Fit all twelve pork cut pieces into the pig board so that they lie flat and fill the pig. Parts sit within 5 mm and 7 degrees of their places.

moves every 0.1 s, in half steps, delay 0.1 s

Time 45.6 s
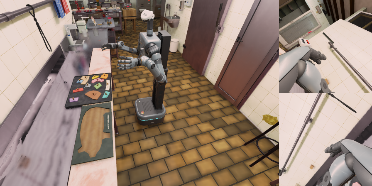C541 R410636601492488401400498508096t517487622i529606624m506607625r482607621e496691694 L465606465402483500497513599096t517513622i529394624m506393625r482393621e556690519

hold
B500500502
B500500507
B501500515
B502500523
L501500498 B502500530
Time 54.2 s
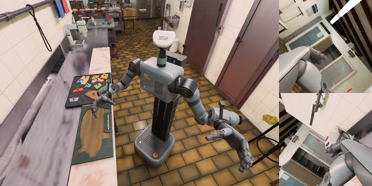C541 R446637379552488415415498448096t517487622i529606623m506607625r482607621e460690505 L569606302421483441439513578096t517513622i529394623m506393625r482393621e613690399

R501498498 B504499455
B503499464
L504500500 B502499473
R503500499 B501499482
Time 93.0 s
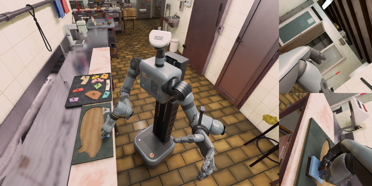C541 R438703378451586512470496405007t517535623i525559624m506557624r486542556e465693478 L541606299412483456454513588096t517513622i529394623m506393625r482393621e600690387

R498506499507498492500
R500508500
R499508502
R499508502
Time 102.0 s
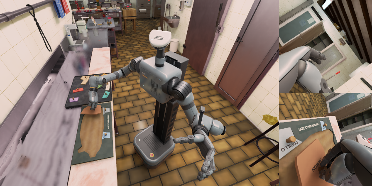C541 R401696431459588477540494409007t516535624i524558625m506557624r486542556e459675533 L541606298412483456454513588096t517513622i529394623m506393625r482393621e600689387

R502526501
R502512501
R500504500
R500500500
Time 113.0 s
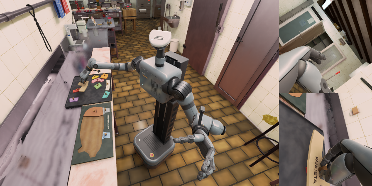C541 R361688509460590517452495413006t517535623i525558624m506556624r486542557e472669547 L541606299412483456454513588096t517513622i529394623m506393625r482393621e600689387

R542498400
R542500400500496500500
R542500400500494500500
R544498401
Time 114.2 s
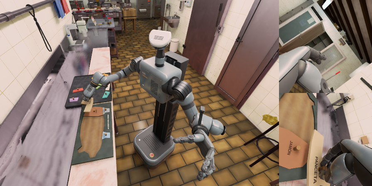C541 R391688446459590514460496409006t517535623i525558624m506556624r486542557e462678532 L541606299412483456454513588096t517513622i529394623m506393625r482393621e600690387

R560500412
R562504413500496500500t501511497i499493498m500496499r500501500
R563508416500496500500t501509497i500494498m500497499
R558518425500496500500t501510497
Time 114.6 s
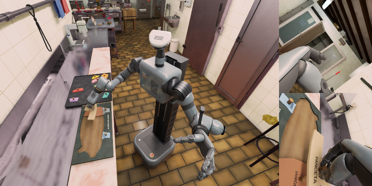C541 R404688427459590513463496407006t516535623i525559624m506556624r486542556e456682521 L541606299412483456454513588096t517513622i529394623m506393625r482393621e600690387

R549526436498496499500t501509497
R532536459498496499500
R518544480
R507540495
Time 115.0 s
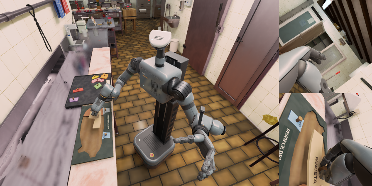C541 R415694413459590512465496406007t516534623i525559624m506556624r486543556e455686511 L541606298412483456454513588096t517513622i529394623m506393625r482393621e600690387

R502528501
R499514502
hold
hold
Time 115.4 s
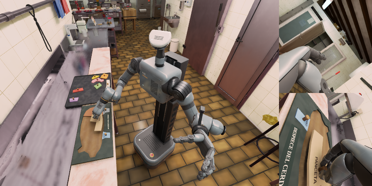C541 R415700412459590511465496406007t516534623i525559624m506556624r486543556e458687513 L541606299412483456454513588096t517513622i529394623m506393625r482393621e600690387

hold
R500500500
R499504502499498493500
R497506501498494487500
R497508501
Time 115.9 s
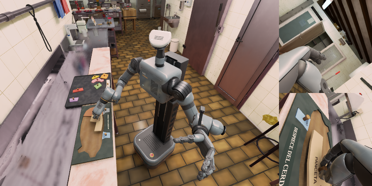C541 R415701412460591511466496406007t516534623i525559624m506556624r486543556e458687513 L541606299412483456454513588096t517513622i529394623m506393625r482393621e600690387

R499510502499498497500
R502512501
R500510500
R500510500
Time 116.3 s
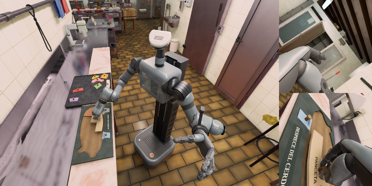C541 R415703413464593509468497405007t516534623i525559624m506556624r486543556e458687514 L541606299412483456454513588096t517513622i529394623m506393625r482393621e600690387

R500510500t501511497i499493498m500496498
R500510500t501512497m500495498
R500508500t502513496i499492497
R500508500
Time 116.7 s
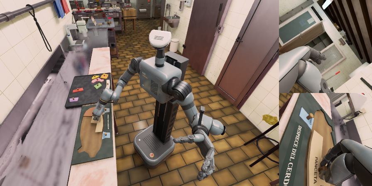C541 R415705413464593509468497405006t516534623i525559625m506556624r486543556e459687514 L541606299412483456454513588096t517513622i529394623m506393625r482393621e600690387

R502508501
R503504502
R507500504
R507500504
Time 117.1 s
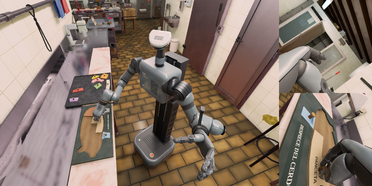C541 R415707413464593509468497405006t517535623i525559624m506556624r486543556e460687515 L541606298412483456454513588096t517513622i529394623m506393625r482393621e600690387

R505500503
hold
R502500501
hold
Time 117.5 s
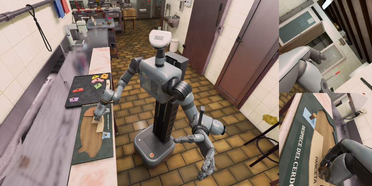C541 R416707413464593509468497405006t517535623i525559624m506556624r486543556e460687515 L541606299412483456454513588096t517513622i529394623m506393625r482393621e600690387

hold
R500500500500502500500t501507498i500495498m500497498
Rt500501500i500499500m500499500
R501500498500502500500t500499500i500501500m500501500
R500498500t500499500i500502500m500502500
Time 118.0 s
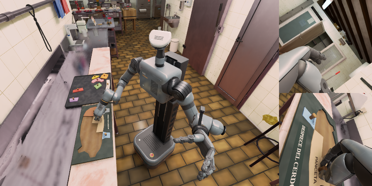C541 R417707413464593510467497406008t516534624i525559625m506557624r486543556e460688515 L541606299412483456454513588096t517513622i529394623m506393625r482393621e600690387

R500498500t500498500i500502500m500502500
R500496500t500498500i500502500m500503500
Rt500496500i500504500m500507500r500499503
Rm500506500r500498506
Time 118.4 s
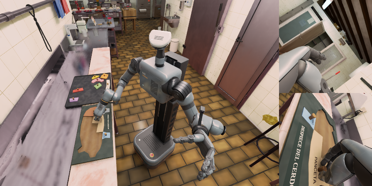C541 R417706413464593510466497406013t516531624i525562625m506560624r486543557e460688515 L541606299412483456454513588096t517513622i529394623m506393625r482393621e600690387

Rr500497507
Rr500499506
R500498500t501498500i500502500m500502500
R499486502t501497500i500503500m500503500r500500502
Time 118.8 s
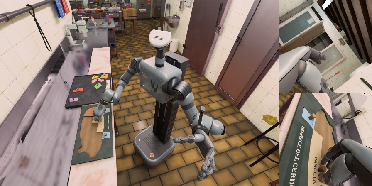C541 R417706413464593510466497406020t516529624i525565625m506565624r487540565e460688515 L541606299412483456454513588096t517513622i529394623m506393625r482393621e600690387

R499470502t500498500i500502500m500502500r500500502
R499454506500498500500
R498442512500494500500
R491438536500486500500
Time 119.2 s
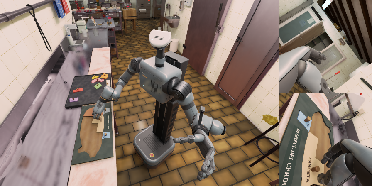C541 R417699414464593509468497405024t517526624i525567625m506567624r487541567e458687514 L541606298412483456454513588096t517513622i529394623m506393625r482393621e600690387

R484442562501476503500
R479450587500468504500
R478460600500464504500
R483472605501464503500e551460593
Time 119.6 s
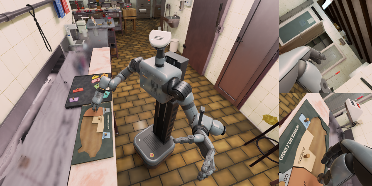C541 R413687428460592502486496401024t517526624i525567625m506567624r487541567e458680526 L541606298412483456454513588096t517513622i529394623m506393625r482393621e600690387

R484480606501464503500e571488565
R486490607498466503500e583510540
R491500610498466503500e580510533
R497510613501466503500e573498534
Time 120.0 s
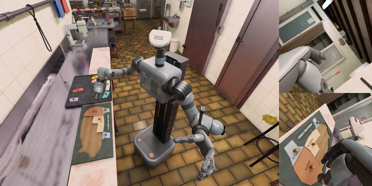C541 R410683451459590489513494401024t517526624i525567625m506567624r487541567e472676541 L541606298412483456454513588096t517513622i529394623m506393625r482393621e600689387

R501518613501468503500e565494527
R505526610499470502500e563496519
R510534604500470500500
R516538594500472500500
